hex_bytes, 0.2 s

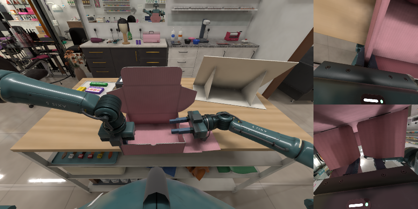R 69 378 293, -99 11 -5, 5 0 -100, 40. L -133 419 231, -1 100 3, 100 0 5, 9. Base. Head 0 41. Camera 1298, 0 66 75, 100 0 0

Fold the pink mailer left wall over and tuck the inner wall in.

800800800800800800A1B80B8048327FB6BE80EEE9800800800800800
